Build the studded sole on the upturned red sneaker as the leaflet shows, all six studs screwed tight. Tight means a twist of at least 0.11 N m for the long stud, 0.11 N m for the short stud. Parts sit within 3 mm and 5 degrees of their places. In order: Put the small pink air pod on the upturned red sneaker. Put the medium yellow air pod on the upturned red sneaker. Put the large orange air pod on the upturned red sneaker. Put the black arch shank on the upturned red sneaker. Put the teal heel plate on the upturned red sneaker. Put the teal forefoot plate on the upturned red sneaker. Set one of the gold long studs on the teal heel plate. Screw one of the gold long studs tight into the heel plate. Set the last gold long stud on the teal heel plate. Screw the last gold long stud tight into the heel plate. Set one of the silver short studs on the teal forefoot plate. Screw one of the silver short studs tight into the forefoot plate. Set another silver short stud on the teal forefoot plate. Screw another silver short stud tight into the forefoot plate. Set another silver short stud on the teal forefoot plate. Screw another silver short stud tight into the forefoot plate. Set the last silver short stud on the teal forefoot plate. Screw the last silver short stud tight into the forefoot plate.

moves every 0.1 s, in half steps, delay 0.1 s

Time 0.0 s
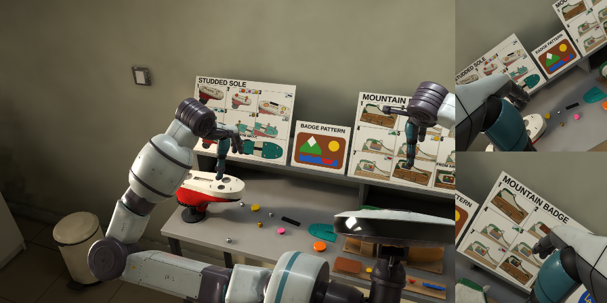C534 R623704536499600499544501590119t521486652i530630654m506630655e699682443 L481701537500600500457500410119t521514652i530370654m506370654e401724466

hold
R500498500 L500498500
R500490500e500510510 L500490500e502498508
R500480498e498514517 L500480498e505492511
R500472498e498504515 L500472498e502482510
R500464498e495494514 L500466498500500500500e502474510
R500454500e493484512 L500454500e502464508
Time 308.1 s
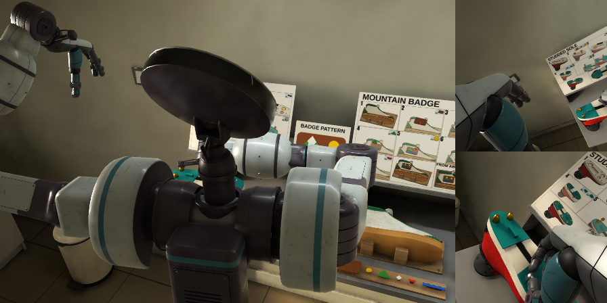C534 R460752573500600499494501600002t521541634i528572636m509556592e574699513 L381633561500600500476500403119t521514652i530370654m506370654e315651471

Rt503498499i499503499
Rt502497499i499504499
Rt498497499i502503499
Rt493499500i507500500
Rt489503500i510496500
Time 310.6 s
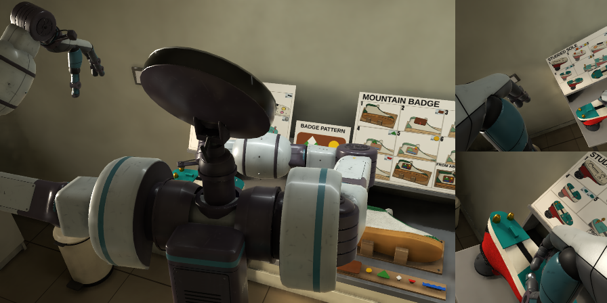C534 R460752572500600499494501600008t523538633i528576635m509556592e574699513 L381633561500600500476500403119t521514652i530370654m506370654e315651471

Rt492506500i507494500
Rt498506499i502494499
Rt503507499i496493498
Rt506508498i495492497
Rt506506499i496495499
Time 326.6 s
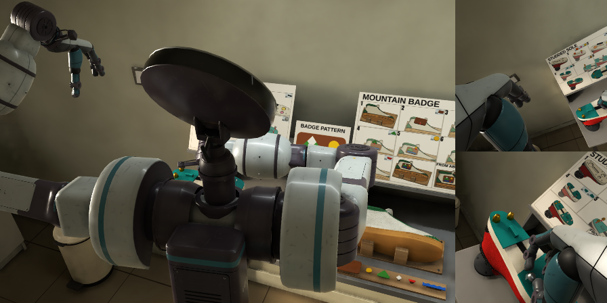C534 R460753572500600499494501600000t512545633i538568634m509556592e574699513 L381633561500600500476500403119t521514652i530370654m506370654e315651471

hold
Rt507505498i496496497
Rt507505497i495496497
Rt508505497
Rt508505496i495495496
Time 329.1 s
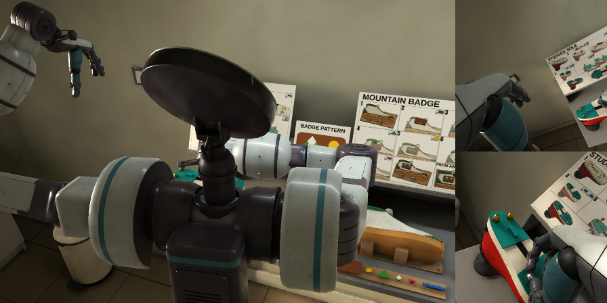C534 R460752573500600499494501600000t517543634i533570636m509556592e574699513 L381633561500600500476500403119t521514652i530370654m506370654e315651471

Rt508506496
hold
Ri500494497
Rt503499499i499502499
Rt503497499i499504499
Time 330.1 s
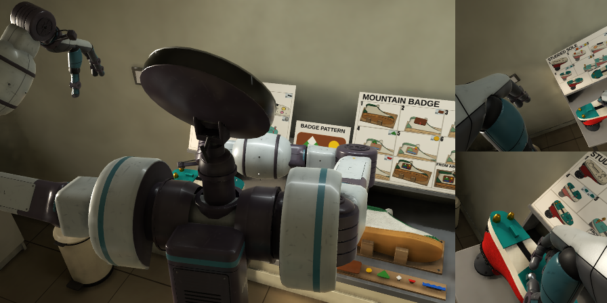C534 R460753572500600499494501600007t519539633i532576635m509556592e574699513 L381633561500600500476500403119t521514652i530370654m506370654e315651471

Rt498506499i502494499
Rt504507499i497493498
Rt506508499i495492498
Rt506506499i496495498
hold
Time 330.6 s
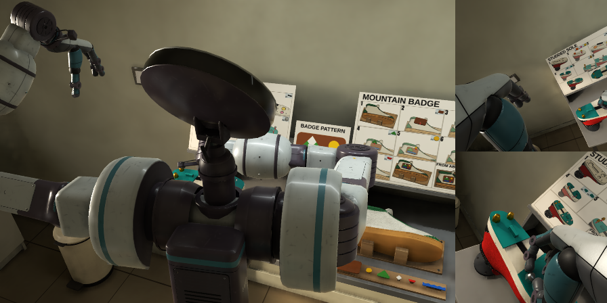C534 R460752572500600499494501600000t513545633i537568635m509556592e574699513 L381633561500600500476500403119t521514652i530370654m506370654e315651471

Rt507505498i495496497
Rt508504497
Rt509504497i495496497
Rt509505496i496495496
Rt508506497i496495497
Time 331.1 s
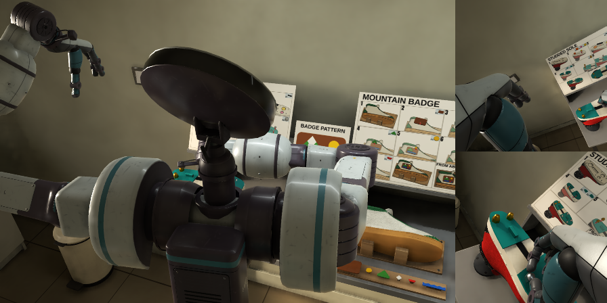C534 R460752573500600499494501600000t518543634i532571636m509556592e574699513 L381633561500600500476500403119t521514652i530370654m506370654e315651471

Rt507507497
Rt507507497
Rt504500499i499501499
Rt503497499i499504499
Ri499504499
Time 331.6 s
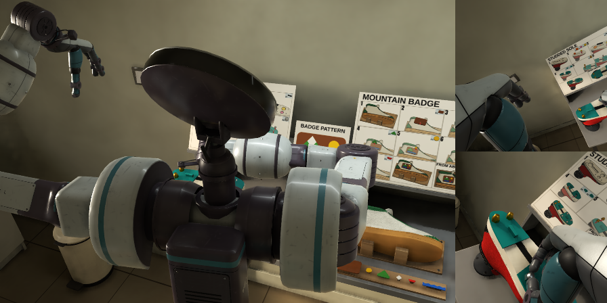C534 R461752573500600499494501600003t523541634i527572636m509556592e574699513 L381633561500600500476500403119t521514652i530370654m506370654e315651471

Rt497498500i503503500
Rt491501500i507499500
Rt488504500i510496500
Rt489505500i509494500
Rt496506499i505494499
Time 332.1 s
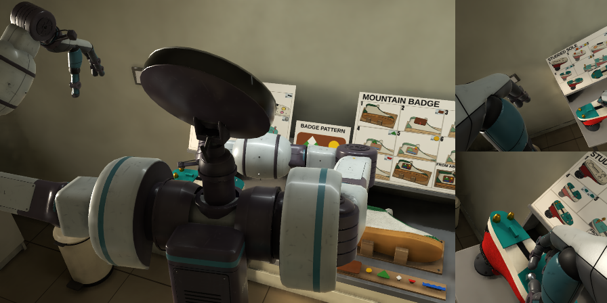C534 R460753572500600499494501600005t516540633i534574635m509556592e574699513 L381633561500600500476500403119t521514652i530370654m506370654e315651471

Rt502507499i499494499
Rt506508498i495493497
Rt506506499i495494498
Rt506505499i496495498
Rt507505498i496495497
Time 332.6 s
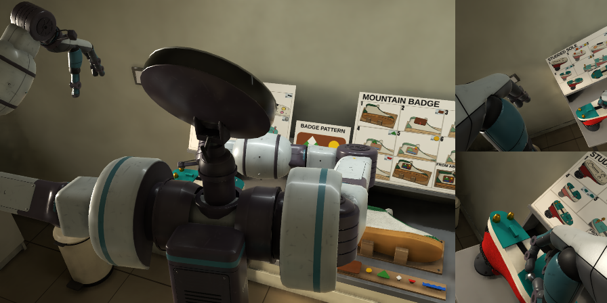C534 R460752572500600499494501600000t513546633i536569635m509556592e574699513 L381633561500600500476500403119t521514652i530370654m506370654e315651471

Rt508504497i496495497
Rt509505497i496495497
R500504500t509505496i496495496
Rt508506496i496495496
Rt507506496i496495496
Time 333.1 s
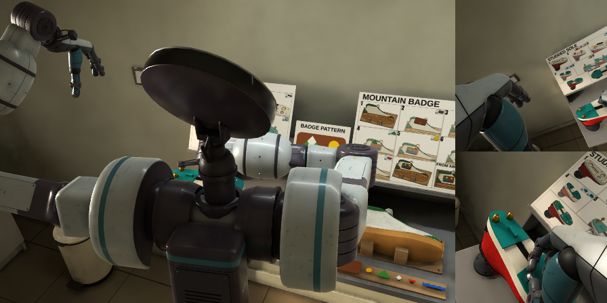C534 R461752573500600499494501600001t518542634i532571636m509556592e574699513 L381633561500600500476500403119t521514652i530370654m506370654e315651471

Rt507507497
Rt504501499i498500499
Rt503499499i500502499
Rt502497499i499504499
Rt499497500i501504500
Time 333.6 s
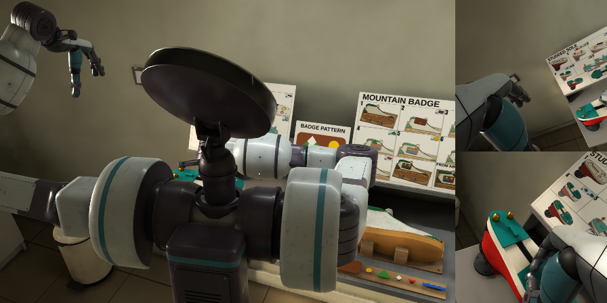C534 R461753572500600499494501600003t524541633i527573635m509556592e574699513 L381633561500600500476500403119t521514652i530370654m506370654e315651471

Rt494499500i506501500
Rt490502500i510497500
Rt489505500i511494500
Rt493506500i506494500
Rt499507499i500494499
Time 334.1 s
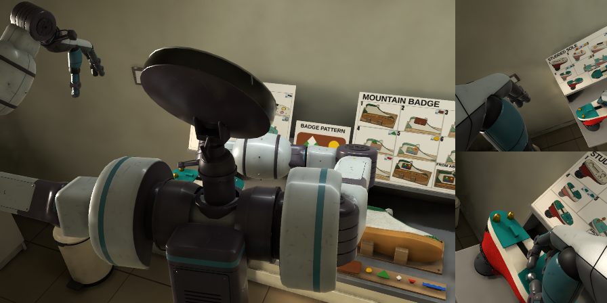C534 R460753572500600499494501600004t515540633i537573635m509556592e574699513 L381633561500600500476500403119t521514652i530370654m506370654e315651471

Rt504508499i496493498
Rt506508498i495493497
Rt506505499i496495498
Rt507505498
Rt508504498i496496497
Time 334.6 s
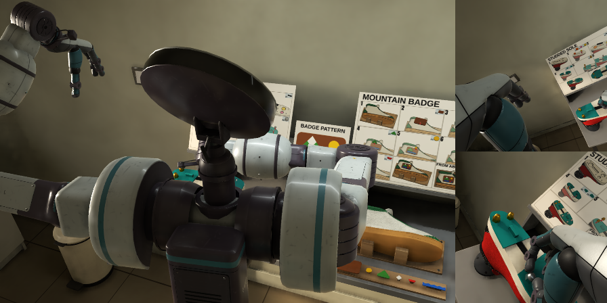C534 R460752572500600499494501600000t513546634i536568636m509556592e574699513 L381633561500600500476500403119t521514652i530370654m506370654e315651471

Rt508505497i495496497
Rt509505497
Rt508505496i495495496
Rt507506496i496495496
Rt507507496
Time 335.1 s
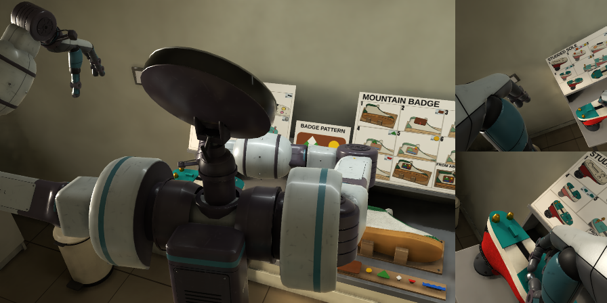C534 R460753573500600499494501600001t519542634i531571636m509556592e574699513 L381633561500600500476500403119t521514652i530370654m506370654e315651471

Rt507507497i500494497
Rt504500499i500501499
Rt503497499i500504499
Rt501497499
Rt496498500i504502500
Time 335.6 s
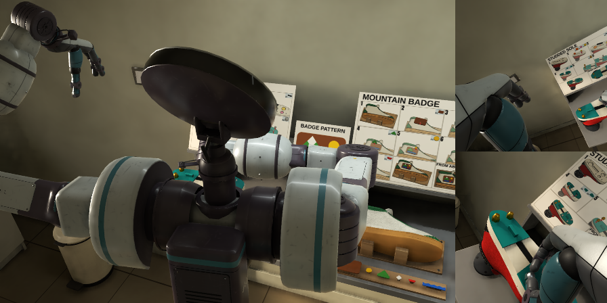C534 R461753572500600499494501600004t525540633i527574635m509556592e574699513 L381633561500600500476500403119t521514652i530370654m506370654e315651471

Rt490501500i508499500
Rt488504500i511496500
Rt491506500i508494500
Rt497506499i503494499
Rt502507499i497493499
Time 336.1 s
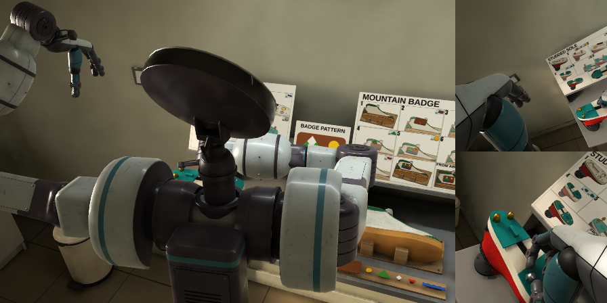C534 R460753572500600499494501600002t513542633i538572635m509556592e574699513 L381633561500600500476500403119t521514652i530370654m506370654e315651471

Rt506508499i495493498
Rt507506499
hold
Rt507505498i497495497
Rt507505497i496495496
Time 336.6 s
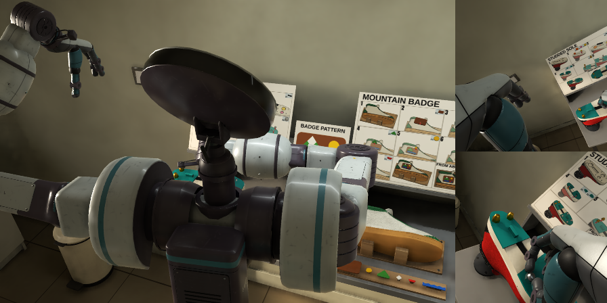C534 R460752572500600499494501600000t514545634i536569636m509556592e574699513 L381633561500600500476500403119t521514652i530370654m506370654e315651471

Rt507505497i495496496
Rt508505497
Rt508505497i496495497
Ri497495497
Rt506506497
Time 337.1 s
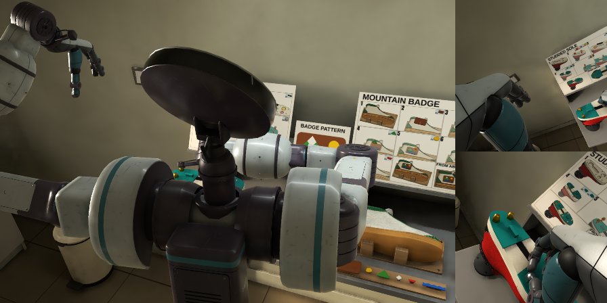C534 R460753573500600499494501600000t518543634i532571636m509556592e574699513 L381633561500600500476500403119t521514652i530370654m506370654e315651471

Rt502500499i498500499
Rt501497499i500503499
Rt500496499i501504499
R500500500t497497499i503503499
Rt495500500i506500500
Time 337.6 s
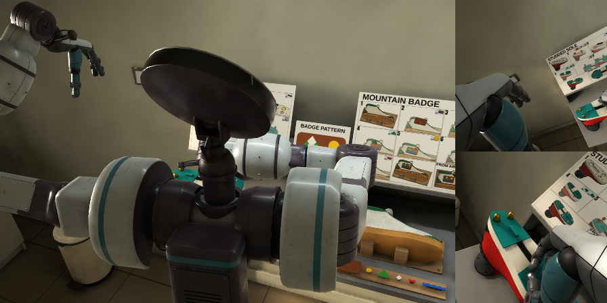C534 R460753572500600499494501600005t521540633i529574635m509556592e574699513 L381633561500600500476500403119t521514652i530370654m506370654e315651471

Rt492503500i508497500
Rt492505500i507495500
Rt496505500i503495500
Rt501506499i498494499
Rt505508499i495493498
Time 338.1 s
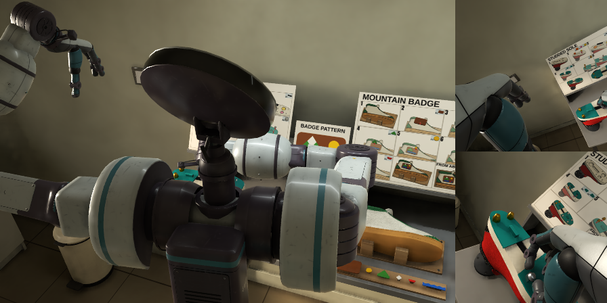C534 R460753573500600499494501600000t511543633i539571635m509556592e574699513 L381633561500600500476500403119t521514652i530370654m506370654e315651471

Rt506508499i495493498
Rt507506499i496494498
Ri497494497
hold
hold
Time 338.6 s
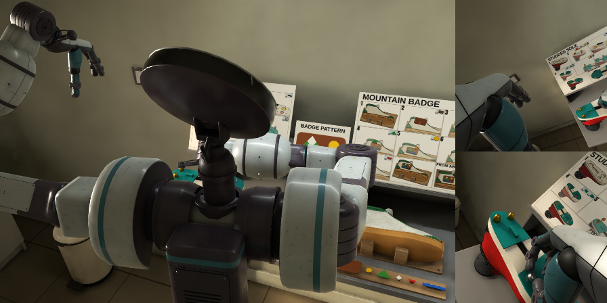C534 R460752572500600499494501600000t512545634i536569636m509556592e574699513 L381633561500600500476500403119t521514652i530370654m506370654e315651471

Rt508505497
Ri497494496
hold
Ri497495497
hold
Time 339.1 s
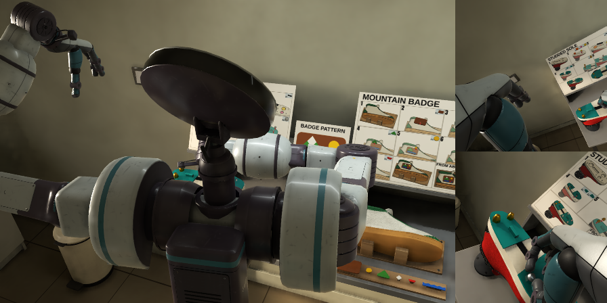C534 R460753573500600499494501600000t513544634i536570636m509556592e574699513 L381633561500600500476500403119t521514652i530370654m506370654e315651471

Rt502500499i501500499
Rt500498499i503502499
hold
Rt499499500
Rt498501500i501500500
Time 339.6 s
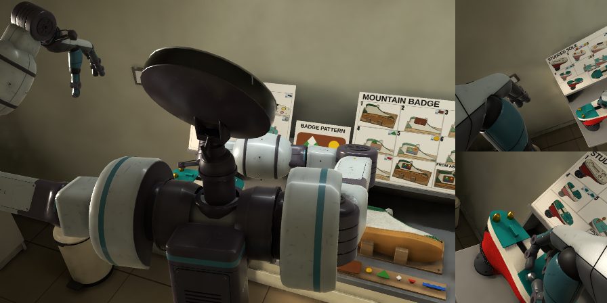C534 R460753573500600499494501600001t513542633i538572635m509556592e574699513 L381633561500600500476500403119t521514652i530370654m506370654e315651471

R500498500i502499500
Rt499502500i501498500
Rt502504499i499496499
Rt505506499i496494498
Rt506507498i494493497
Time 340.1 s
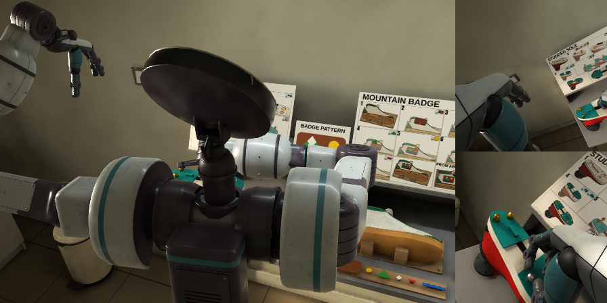C534 R460753573500600499494501600000t512545633i538569635m509556592e574699513 L381633561500600500476500403119t521514652i530370654m506370654e315651471

Rt506506499
Ri496495498
hold
Rt507505498
hold
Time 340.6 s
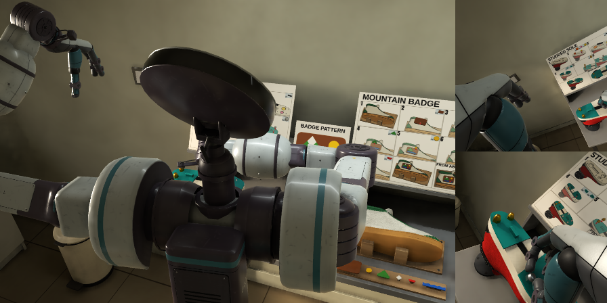C534 R460752572500600499494501600000t512546634i535569636m509556592e574699513 L381633561500600500476500403119t521514652i530370654m506370654e315651471

Ri498495497
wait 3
Rt506506498
Rt503502498i500498498
Rt500498499i503502499
Rt500497499i503503499
Rt502496500i499505500
Rt506495500i494505500
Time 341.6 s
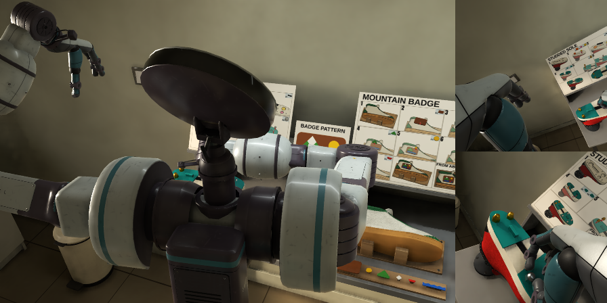C534 R461753573500600499494501600000t512543633i538571635m509556592e574699513 L381633561500600500476500403119t521514652i530370654m506370654e315651471

Rt509495500i491504500
Rt501500500i499500500
Rt500501500i500501500
Rt505499501i496503501m500499501
hold
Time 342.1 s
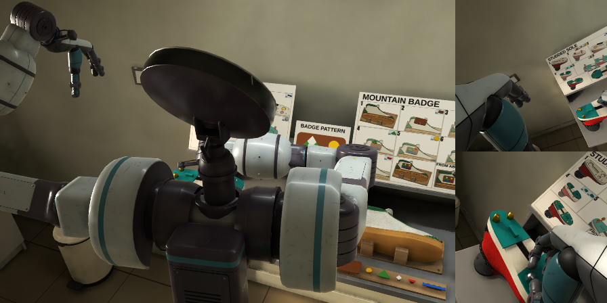C534 R460753573500600499494501600005t517540633i532575635m509556592e574699513 L381633561500600500476500403119t521514652i530370654m506370654e315651471

R500500500500492500500
R500500500500466500500t502497500i498503500e528482494
R501500502501440502500
R501498502501430502500
R500502500501428502500e542466493
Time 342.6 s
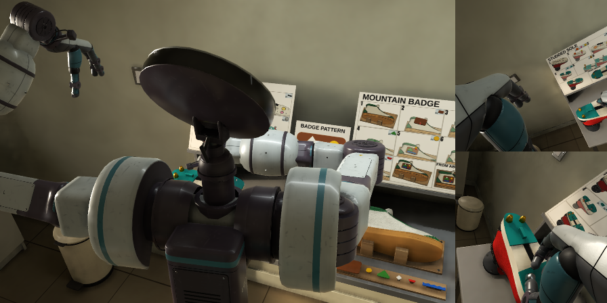C534 R460753573501600500464500593011t524537633i526580636m509555593e579696512 L381633561500600500476500403119t521514652i530370654m506370654e315651471

R498500501498426501500
R499500503498432501500
R497504504499460503500
R499508503
R500506500499498503500
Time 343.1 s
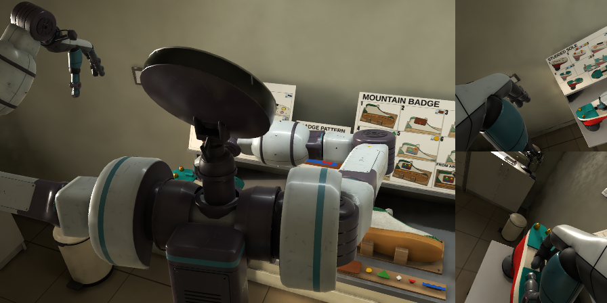C534 R460753573501600501423500564011t524536633i526580636m509555593e585687512 L381633561500600500476500403119t521514652i530370654m506370654e315651471

hold
hold
hold
Rt500503500i500497500
Rt500506500i501495500
Ri501495500
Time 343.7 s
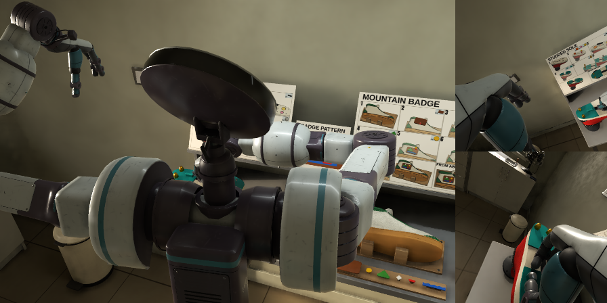C534 R460754573500600500423500563011t524537633i526580636m509555593e586688512 L381633561500600500476500403119t521514652i530370654m506370654e315651471

Rt500499500i501495500
Ri500495500
Ri500495500
Ri500498500
Rt500508497i501494496m500499498
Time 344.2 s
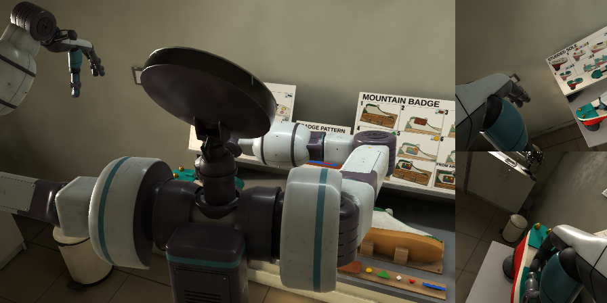C534 R460754573500600500423499564005t524538634i527572636m509555593e586688512 L381633561500600500476500403119t521514652i530370654m506370654e315651471

Rt501515493i502488492m500499496
Rt502519491i503483489
Rm500500496
Rt502519491i503481489m500500496
Rm500500496
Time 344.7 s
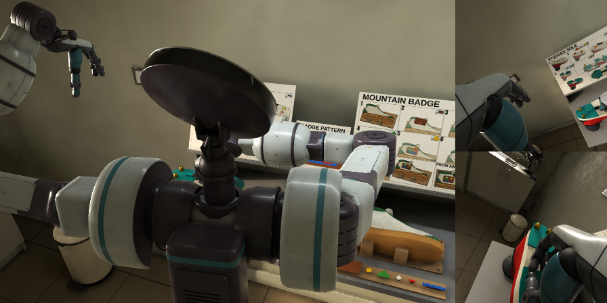C534 R460754573500600500423499564002t525540633i531571635m509554589e586688512 L381633561500600500476500403119t521514652i530370654m506370654e315651471

Rm500500496
Rt503519491m500500496
hold
R501502502500504500500m500500496
R503502501500514500500
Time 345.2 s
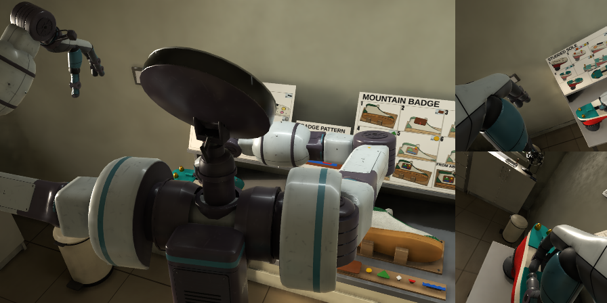C534 R459753573500600500423499563002t523541633i528572636m509554582e586688512 L381633561500600500476500403119t521514652i530370654m506370654e315651471

R503502501500526500500
R503502501500532500500m500502499e496510500
R503502501500532500500
R504502503500532500500
R504502503500532500500
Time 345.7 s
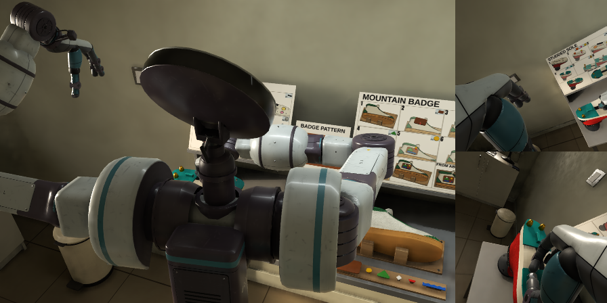C534 R460753573499600500438500578003t523541633i528572636m509556579e585691511 L381633561500600500476500403119t521514652i530370654m506370654e315651471

R504502500500534500500
R504502500500532500500
R504502500499524498500t506519490
R505502502501516497500
R505502502502512499500
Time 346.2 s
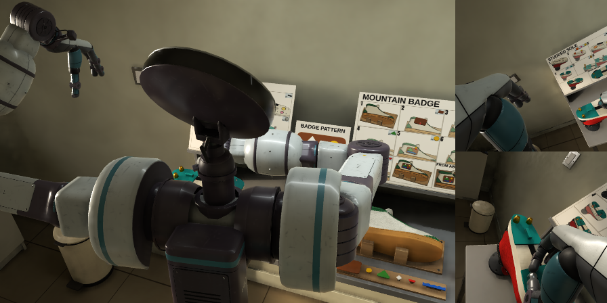C534 R460753573499600500461500592003t522541633i528572636m509556579e581695511 L381633561500600500476500403119t521514652i530370654m506370654e315651471

R505502502500512500500e495498503
R505502502500512500500
R504502500500512500500
R501500502500498500500
hold
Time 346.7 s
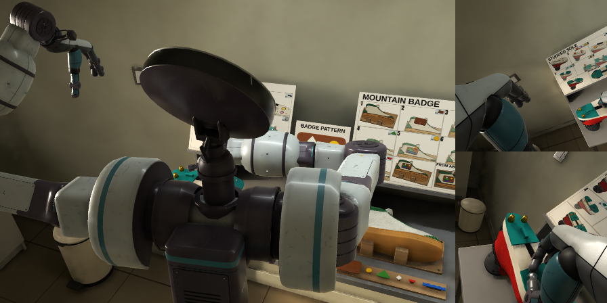C534 R460753573499600500470499595003t522541633i529572636m509556579e580696512 L381633561500600500476500403119t521514652i530370654m506370654e315651471

hold
hold
hold
Rt505513494i501487492
Rt501503499i500497499
Rt500499500i501500500
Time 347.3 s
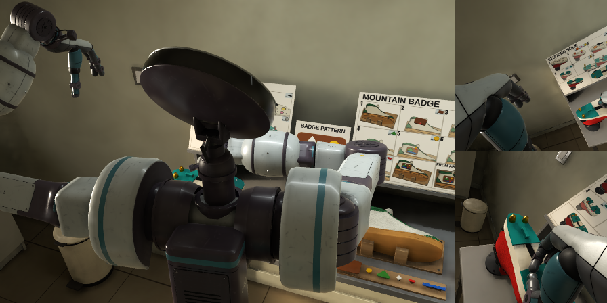C534 R460753573499600500467499594003t522541633i528572636m509556579e580696512 L381633561500600500476500403119t521514652i530370654m506370654e315651471

Ri501501500
Rt500499500i500502500
Rt500498500
Rt500495500i500504500
R499500498t501493500i499507499m500499505
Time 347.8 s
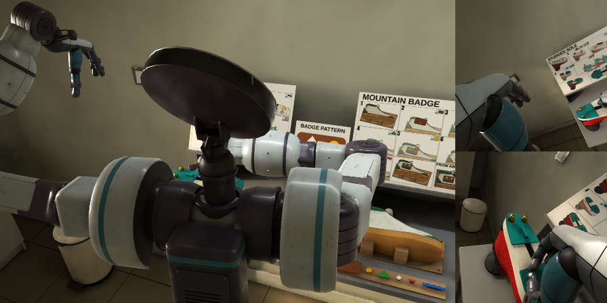C534 R460754573499600500467500594006t522539633i528574636m509556579e580696512 L381633561500600500476500403119t521514652i530370654m506370654e315651471

Rt501497500i498506499m500500507
Rt501501500i498503499m500500507
Rt501503500m500500507
Rm500499506
Rm500499505
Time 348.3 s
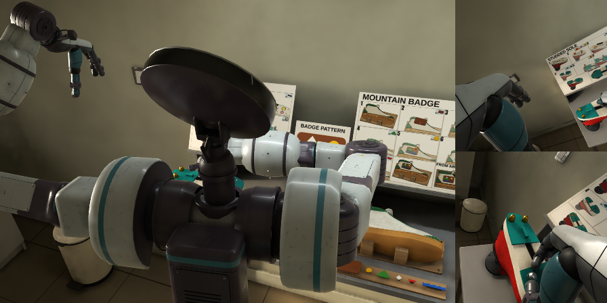C534 R460753573499600500467499594011t523536633i526580635m509555589e580696512 L381633561500600500476500403119t521514652i530370654m506370654e315651471

hold
hold
R501488497500504500500t500498500i499503500m500500501
R502474492500512500500
R506458474498524501500
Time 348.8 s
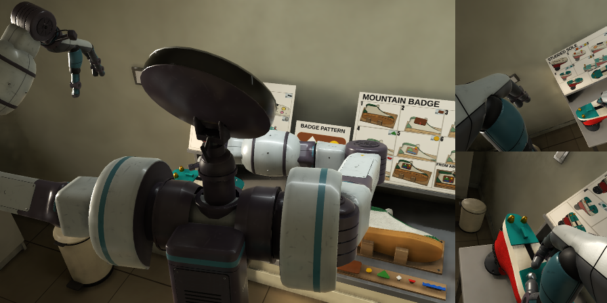C534 R460752572499600500470499595012t524536633i526581635m509554592e580696512 L381633561500600500476500403119t521514652i530370654m506370654e315651471

R513454452498536501500e497494504
R520472421501546502500e499508498
R527500399501552502500e493532490
R528536393498554501500e484558484
R526564402497554499500e476574477
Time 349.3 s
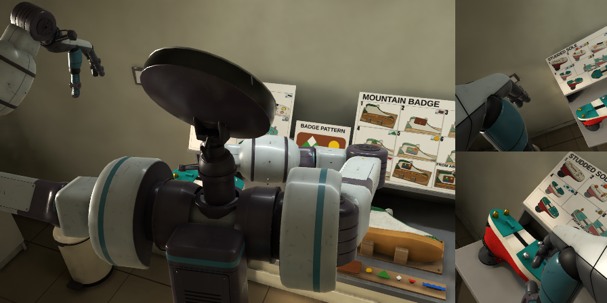C534 R465746554496600501508499600013t524535633i526583635m509554593e580698511 L381633561500600500476500403119t521514652i530370654m506370654e315651471

R528590421497552499500e475584470
R528606444499550498500e475584463
R529618473498546496500e476580461
R529620498498542496500e477570462
R528622514498540496500e476564465
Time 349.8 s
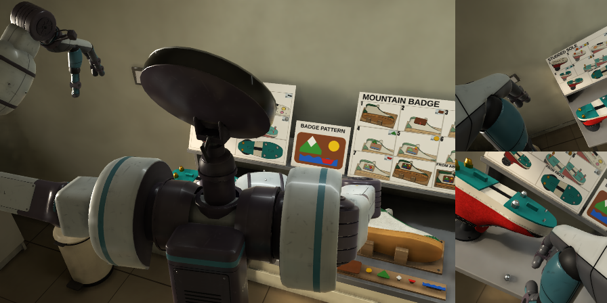C534 R473772539496600501551501586013t524535633i526583635m509554593e575719502 L381633561500600500476501403119t521514652i530370654m506370654e315651471

R524612523498538496500e472556470
R513590527498530496500e466540480
R503568526498522496500e465528490
R500544521499516498500e472518495
R498526513499510498500
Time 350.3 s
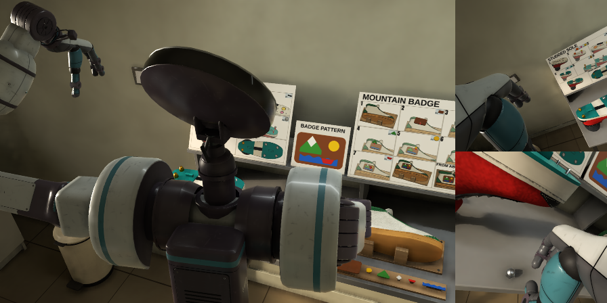C534 R477796545499600499573501568013t524535633i526583635m509554593e568732495 L381633561500600500476500403119t521514652i530370654m506370654e315651471

hold
R500504500
hold
hold
R493504508503500501500
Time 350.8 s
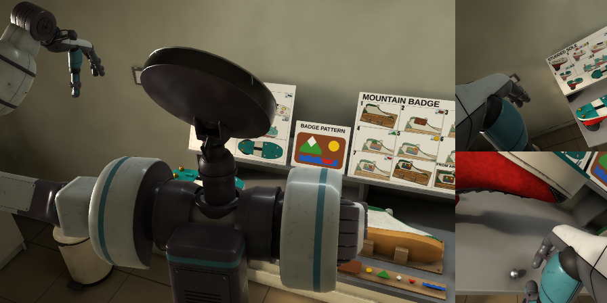C534 R477798546500600499575501566013t524535633i526583635m509554593e565734495 L381633561500600500476500403119t521514652i530370654m506370654e315651471

R485510515
R485522515
R489530513
R489528513
R487520514
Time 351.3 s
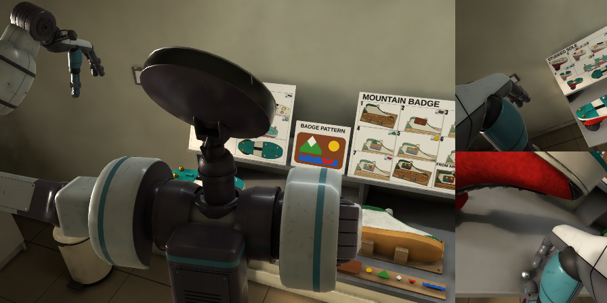C534 R473803549500600500575500566013t524535633i526583635m509554593e562735495 L381633561500600500476500403119t521514652i530370654m506370654e315651471

R491510509
R497504504
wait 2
Rt500502500i500498500
Rt501505500i501495500
hold
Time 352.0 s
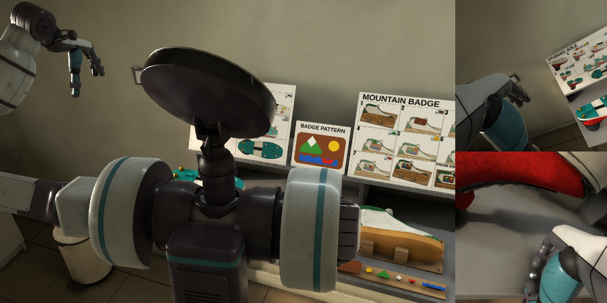C534 R472805551500600500575500566013t524535633i526582635m509554593e559736495 L381633561500600500476500403119t521514652i530370654m506370654e315651471

Rt500503500i500495500
Ri500495500
Rt500501500
Rt500502500i500498500
Rt500500499
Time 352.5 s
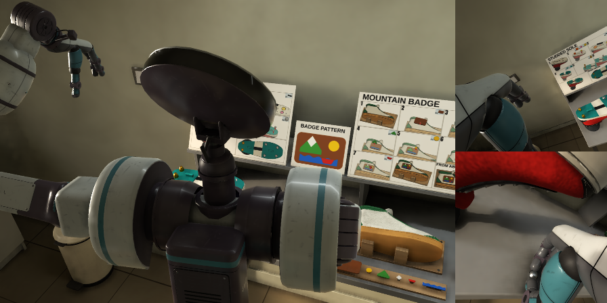C534 R472805551499600500575500566005t524539634i527575635m509554593e559736495 L381633561500600500476500403119t521514652i530370654m506370654e315651471

Rt500502498i500498498m500500497
Rt501504498i501496498m500499496
Rt501504498
Rt501505499i501495499m500500496
Rm500500496
